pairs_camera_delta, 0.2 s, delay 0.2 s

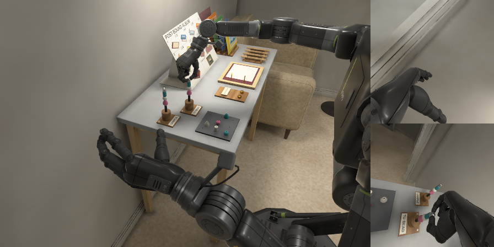R 14 -179 1024, 3 77 64, -82 38 -42, 1, tips 16 34 106, 18 58 107, 7 43 68, -10 40 60, -21 39 55. L -104 23 487, -41 -61 68, 86 -2 50, 96, tips 15 12 123, 21 -106 124, 4 -106 125, -13 -107 122, -28 -104 102. Base. Camera 662, -2 -77 -64

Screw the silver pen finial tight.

R: position x=+2 y=+0 z=+0 rotation rx=+0.4 ry=+28.2 rz=+23.8 grip=-1 thumb thumb_x=+2 thumb_y=+6 thumb_z=-3 index index_x=+1 index_y=-7 index_z=-3 middle middle_x=+0 middle_y=+0 middle_z=-3 ring ring_x=+0 ring_y=+1 ring_z=-3 little little_x=+0 little_y=+1 little_z=-2 | L: position x=+1 y=+0 z=+0 rotation rx=+0.0 ry=-0.1 rz=+0.0 | base forward=+0 left=+0 turn_left=+0.0
